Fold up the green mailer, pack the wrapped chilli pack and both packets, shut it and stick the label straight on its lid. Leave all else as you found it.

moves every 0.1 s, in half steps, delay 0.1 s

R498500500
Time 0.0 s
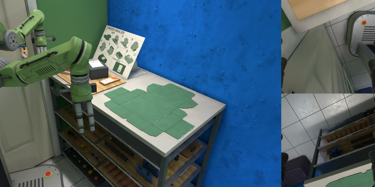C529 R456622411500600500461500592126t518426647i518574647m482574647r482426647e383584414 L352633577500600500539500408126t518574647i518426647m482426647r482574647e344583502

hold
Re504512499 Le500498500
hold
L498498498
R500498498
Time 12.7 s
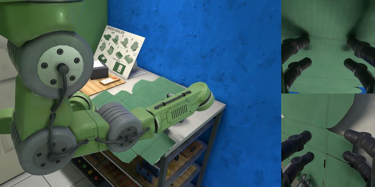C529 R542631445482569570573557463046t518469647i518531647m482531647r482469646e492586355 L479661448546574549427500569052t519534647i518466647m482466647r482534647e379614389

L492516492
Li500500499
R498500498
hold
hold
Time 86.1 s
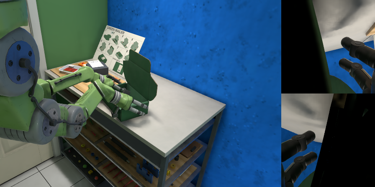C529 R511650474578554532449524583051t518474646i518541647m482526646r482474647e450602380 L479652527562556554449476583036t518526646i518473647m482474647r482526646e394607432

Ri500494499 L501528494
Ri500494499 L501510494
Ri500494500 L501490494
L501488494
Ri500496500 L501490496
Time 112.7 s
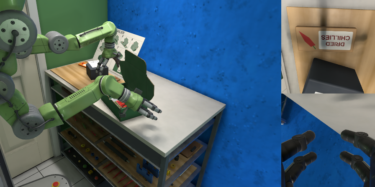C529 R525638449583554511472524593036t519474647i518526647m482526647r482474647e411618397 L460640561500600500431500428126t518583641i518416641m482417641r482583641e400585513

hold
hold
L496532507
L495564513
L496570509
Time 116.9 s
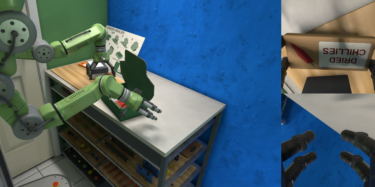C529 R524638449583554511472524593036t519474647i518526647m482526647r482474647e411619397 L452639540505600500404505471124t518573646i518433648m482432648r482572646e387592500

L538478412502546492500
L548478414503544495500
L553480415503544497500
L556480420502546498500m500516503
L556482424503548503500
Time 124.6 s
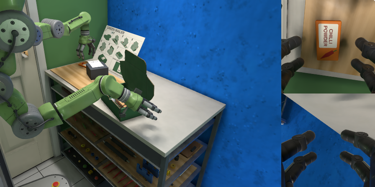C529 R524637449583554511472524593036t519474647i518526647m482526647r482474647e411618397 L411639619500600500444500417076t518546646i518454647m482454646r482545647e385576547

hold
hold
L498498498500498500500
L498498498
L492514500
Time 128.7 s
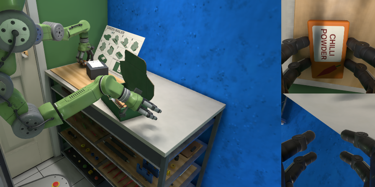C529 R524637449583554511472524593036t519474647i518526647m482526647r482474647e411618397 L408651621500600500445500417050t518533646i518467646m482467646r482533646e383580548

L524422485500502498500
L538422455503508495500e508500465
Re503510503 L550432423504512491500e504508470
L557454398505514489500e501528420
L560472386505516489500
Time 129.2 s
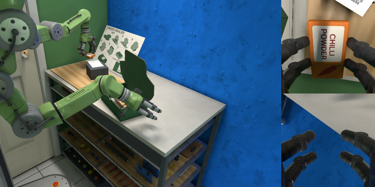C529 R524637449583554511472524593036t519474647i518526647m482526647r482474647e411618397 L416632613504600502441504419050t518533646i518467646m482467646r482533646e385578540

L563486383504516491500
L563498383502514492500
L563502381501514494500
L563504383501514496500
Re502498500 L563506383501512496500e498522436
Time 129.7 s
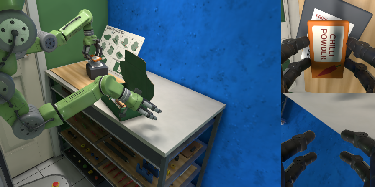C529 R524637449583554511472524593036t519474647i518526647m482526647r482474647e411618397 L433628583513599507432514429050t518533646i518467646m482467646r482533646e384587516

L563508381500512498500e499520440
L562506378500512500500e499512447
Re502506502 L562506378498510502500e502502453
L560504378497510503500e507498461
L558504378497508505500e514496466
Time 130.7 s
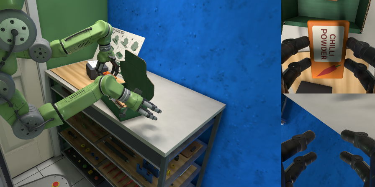C529 R524638449583554511472524593036t519474647i518526647m482526647r482474647e411618397 L465630520507600504419508441050t518533646i518467646m482467646r482533646e390589493

L582504405494508509500
L582508426495506505500
L571512446496506501500
L543508473
hold
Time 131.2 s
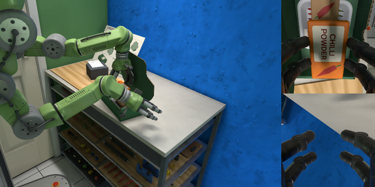C529 R525638449583554511472524593036t519474647i518526647m482526647r482474647e411618397 L485632497499600500416499447050t518533646i518467646m482467646r482533646e410581488

L498500500
hold
L496504501500500498500
L498528498
L501552496500498500500
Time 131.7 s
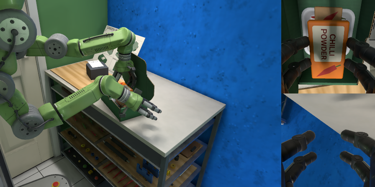C529 R524637449583554511472524593036t519474647i518526647m482526647r482474647e411618397 L487632496500600500415500447050t518533646i518467646m482467646r482533646e411581488

L501560496
L498554498
L496544499
L496530499
L498512500
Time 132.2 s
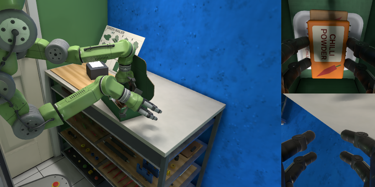C529 R525638449583554511472524593036t519474647i518526647m482526647r482474647e411618397 L487646495499600500416499446050t518533646i518467646m482467646r482533646e411587488

hold
hold
hold
L498500502
L495500503
hold
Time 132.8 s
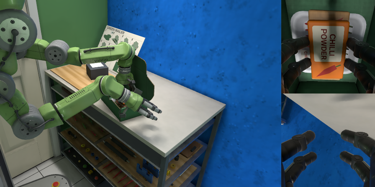C529 R525638449583554511472524593036t519474647i518526647m482526647r482474647e411618397 L487648496500600500416500446050t518533646i518467646m482467646r482533646e410588488

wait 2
Lt500495499i500508499m500508499r500492499
Lt500501500i500501500m500501500r500499500
L498496500i500499500m500499500r500501500
Lt500501500i500498500m500498500r500501500
L498498500t500502500i500498500m500498500r500502500
L498498500t500503500i500497500m500497500r500503500
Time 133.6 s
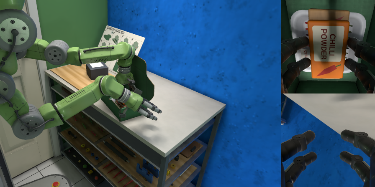C529 R524638449583554511472524593036t519474647i518526647m482526647r482474647e411618397 L487648496500600500416500446054t518535646i518464646m482465646r482535647e410588488

L496486499t500508500i500492500m500492500r500508500
L493470496t500510500i500490500m500490500r500510500
L489452494
L487442493i500496500
L491458496
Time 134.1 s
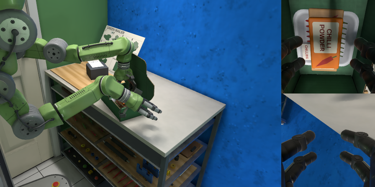C529 R525638449583554511472524593036t519474647i518526647m482526647r482474647e411618397 L486641495500600500416500446074t518545646i518455646m482455646r482545647e409586487

hold
hold
hold
hold
R489472502512502509500 L487496505508518493500t500497500i500503500m500503500r500497500
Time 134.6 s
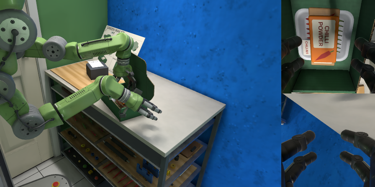C529 R525638449583554511472524593036t519474647i518526647m482526647r482474647e411618397 L485637495500600500416500446075t518546646i518454647m482454646r482545647e409584487

R483442504526504520500e510494510 L477492513516538485500t500491500i500508500m500509500r500492500
R480420508536506530500e530488521 L473488523525552481500t500488500i500512500m500513500r500488500
R482408515539508537500 L474486533533558481500t500488500i500512500m500512500r500488500
R489404520540512542500 L477486540536560483500t500488500i500512500m500512500r500488500
R495408523539514547500 L478488542540560486500t500488500i500512500m500512500r500488500
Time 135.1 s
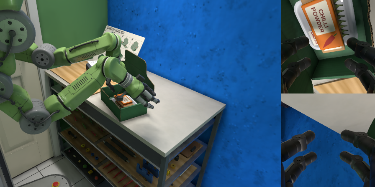C529 R520620451570567524476491597036t519474647i518526647m482526647r482474647e417615401 L480635501518597517403520486050t518532646i518466647m482467646r482533647e397593485

R496412528536516551500 L478488544541560489500t500496500i500505500m500504500r500496500
R495414534534518552500 L476488544541562491500t500494499i500511498m500510498r500489498
R496416538531522554500 L473490547539562492500t500498500i500502500m500502500r500498500
R495422542531524556500 L471492549538562494500t500497500i500504500m500504500r500496500
R492428547528524557500 L473494549542560495500t500492498i500511497m500511497r500489497
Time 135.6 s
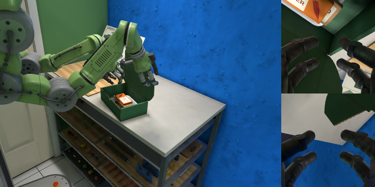C529 R519599461540583538506456590036t519474647i518526647m482526647r482474647e438598410 L475631514542585533415523548028t518522646i518478646m482478646r482522646e379604484

R491434551526524557500e561412522 L475498548542556495500t500499500i500501500m500501500r500499500
R490442553526524557500e559428521 L479504540540548496500t500496499i500507498m500506499r500493498e442528491
R490448557526524559500e553436518 L485506531537538498500t500503501i500495502m500495502r500505502e457526493
R489456559524524560500 L490506518523520499500
R486460563523522562500 L497500505508506500500t500503501
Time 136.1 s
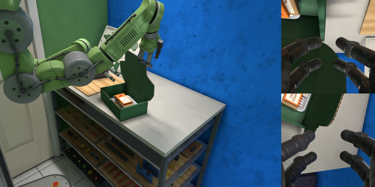C529 R516583476504584554550452572036t519474647i518526647m482526647r482474647e453576416 L471631525559571538445501584020t518519646i518482646m482482646r482518646e363611483

R484470564521520564500 L498500500
R481480568519516564500
R478492573514514565500
R474504574509510563500e538494531 Le502498500
R472512570503508552500e533506536
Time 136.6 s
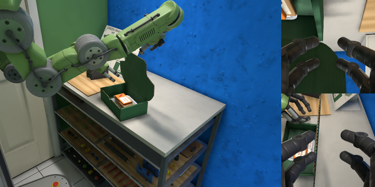C529 R510577494468567567581483556036t519474647i518526647m482526647r482474647e463562421 L470632525559571538446500584025t518521646i518479647m482479646r482521647e362612483

R474516562500504539500e523516534 Le502496500
R482510537499502522500e514512521
R491504512500502508500
hold
hold
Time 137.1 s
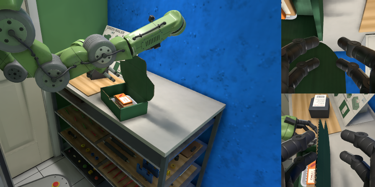C529 R506579505454557568584504554036t519474647i518526647m482526647r482474647e468563428 L470632525559571538446500584025t518521646i518479647m482479646r482521647e362611483

R498500498
hold
R498502500 L500500500
hold
R498500500 L498500498
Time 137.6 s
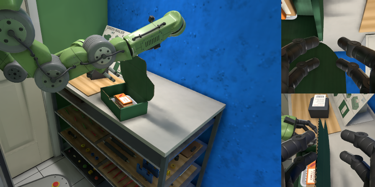C529 R506580505454557568584504554036t519474647i518526647m482526647r482474647e468564427 L471632525559571538446500584025t518521646i518479647m482479646r482521647e362611483

hold
hold
hold
R478514489506500491500t500505500i500495500m500495500r500505500
R460530479510500484500 L498500500
R462540479509498486500t500505500i500495500m500494500r500505500 L496504499
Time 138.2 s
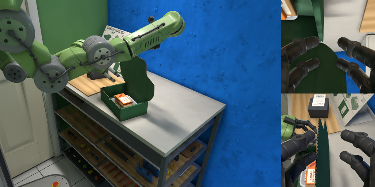C529 R505581504456557569584501554034t519475647i518525647m482525647r482475647e466566426 L471632525559571538446500584025t518521646i518479647m482479646r482521647e362611483

R476544489506498491500t500505500i500495500m500494500r500505500 L496508499
R493552496t500505500i500495500m500494500r500505500 L498514500
R502552502t500505500i500495500m500494500r500505500 L498516502
R502532502t500505500i500495500m500494500r500505500 L498514502
R498510500t500505500i500495500m500494500r500505500 L498512500
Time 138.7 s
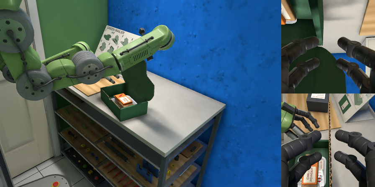C529 R500593502459557571584492554017t519484647i518517647m482516647r482482647e459577423 L470635525559571538446500584025t518521646i518479647m482479646r482521647e361612483

Rt500505500i500495500m500494500r500505500 L494512499
Rt500505500i500495500m500494500r500505500 L494512499
Rt500505500i500495500m500494500r500505500
Rt500505500i500495500m500495499r500505500 L496508499500500500500
Rt500500499i500495500m500499499r500505500
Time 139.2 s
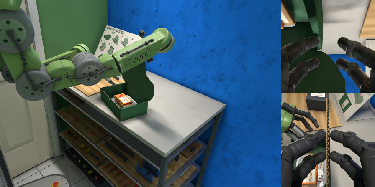C529 R500595502459557571584492554003t519491647i518510647m482509647r482490647e459578422 L470637525560570538446500584025t518521646i518479646m482479646r482521647e360612482

R496500499503500497500t500501500i500497500m500497499r500503500 L496508499
R486504491516500475500t500510495i500487493m500484492r500513493
R473508484531500452500t500520490i500475485m500472484r500525485
R465514480538500439500t500525485i500466477m500465477r500534477
R468518479540500437500t500522486m500467478 Li500499501
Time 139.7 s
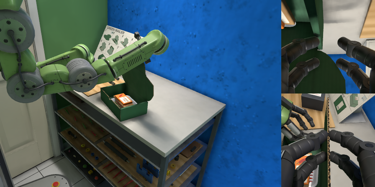C529 R498595501470555578581471552000t519494646i518508646m482505646r482492646e451585418 L470637525560570538446501584025t518521646i518480646m482479646r482521647e360612482

R471522481540500437500t500521487m500468479e412584452 Li500499501e500498500
R477528485540500437500i500466478
R481532486540498437500t499520488 Li500499501
R484536488538498437500
R488540491541500435500
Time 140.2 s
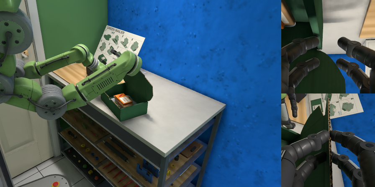C529 R491600496496532595548417530000t519496645i518508647m482504646r482492646e428605406 L470637525560570538446501584025t518521646i518479646m482479646r482521647e360612482

R492540492541500435500
R497542497540500437500e476522489 Le502508500
R500542500540500437500
R503542503540500437500
R507540504540500439500t500520488i500465477 Li500498501
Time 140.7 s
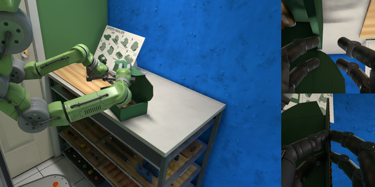C529 R489608495503494600492400495000t518496645i518508646m482505646r482493646e417615400 L470637525561570538446501584025t518521646i518479647m482479646r482521647e360613482

R513538507540500439500
R516536510540500437500
R520532513538500437500
R520526511534502446500
R506506501506502491500i500465476
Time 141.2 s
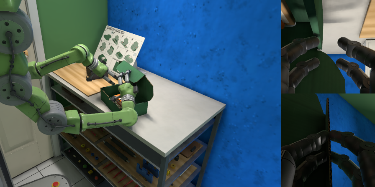C529 R491615497490460591441429462000t519496645i518508646m482505646r482493646e431620407 L470637525560570538446501584025t518521646i518480647m482479646r482521647e360613482

R488486491473500539500 Li500497501
R479474485458500562500
R481468486456500568500
R488466491456500570500 Li500497502
R493464494456500568500 Li500497502
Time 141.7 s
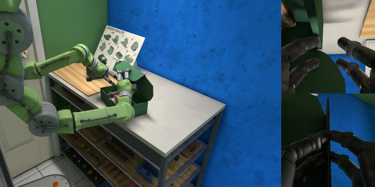C529 R490612495499475597464410477000t519495646i518508646m482505646r482493646e421619402 L470637525560570538446501584025t518521646i518479646m482479646r482521647e360613482

R497464497456500568500
R500466500460500563500
R502480498475500541500
R502494498490500516500 Li500496501
R500500498
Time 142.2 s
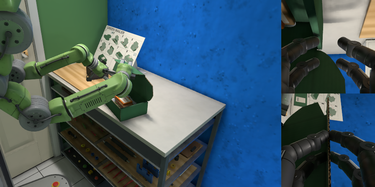C529 R489605495503512599517402511000t519495646i518507646m482505646r482493646e418612401 L470637525560570538446501584025t518521646i518479647m482479646r482521647e360613482

hold
Rt500520489i500467478m500469480r500531480 Lt500501500i500496501r500501500
Rt500510495i500483491m500484492r500516492 Lt500505500i500491501m500495500r500505500
Rt500499500i500499500m500499500r500501500 Li500490501
Ri500501500m500501500r500499500 Li500490501
Rt500499500i500501500m500501500r500499500 Li500489501
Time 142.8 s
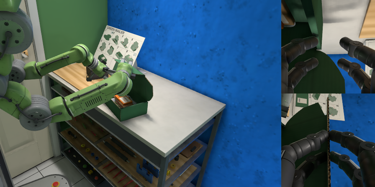C529 R489604495503512599518402512000t519494646i518508646m482507647r482492646e418612401 L470637525560570538446501584031t518525646i518478646m482476646r482524647e360613482

Rt500499499i500502499m500501499r500498499 Li500489502
Rt500497499i500502499m500502499r500497499 Li500489502
Rt500491500i500509499m500511499r500491500 Li500489503
Rt500485501i500514500m500518499r500486501 Li500489503
R498498498t500486501i500513501m500516500r500486501 Li500503500
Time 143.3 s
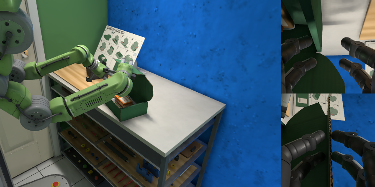C529 R489605495503512599518402512012t519486646i518515646m482514646r482486646e419612401 L470638525560571538446500584042t518526646i518467648m482474646r482526647e360613482

Rt500491500m500509500 Li500507499
Rt500496500
Ri500502500 Li500504499
hold
hold
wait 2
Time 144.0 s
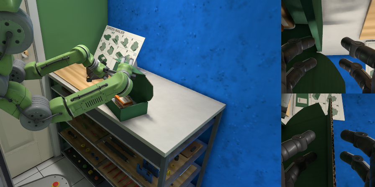C529 R489605495503512599518402512036t519474646i518526647m482526646r482474647e418612401 L470638525560570538446500584036t518526646i518473647m482474646r482526647e360613482

L498486500
L498466500i500502500
R497496485 L482452508502504502500i500501500
R496494462 L456450523505512505500
R496492446 L452450532514530509500
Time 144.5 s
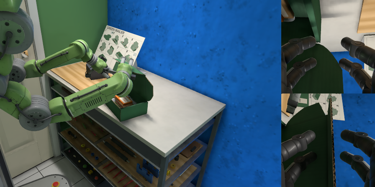C529 R489604493503512599518402512036t519474646i518526647m482526646r482474647e418612401 L467631526560571537448499585035t518526646i518474647m482474646r482526647e360612482

R496492442 L472448533525552518500
R510490437499500496500 L498444538529564519500
R532490429498500491500 L517440545526568512500
R551484417496498483500 L524438548522568503500
R562478403491496476500 L524438548518570492500
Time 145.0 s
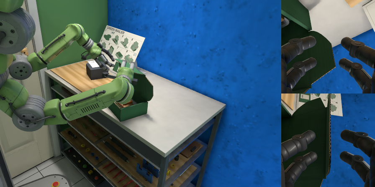C529 R493602475504513599513402512036t519474646i518526647m482526646r482474647e416611399 L465616536567572520498475597035t518526646i518474647m482474646r482526647e365609485

R563468401485496466500 L526452530515572479500
R559458409481496457500 L530476504509572467500
R549448427475492447500 L539488480507558467500
R538440447470490442500 L553490465506540473500
R525438469465486437500 L544492467503522484500
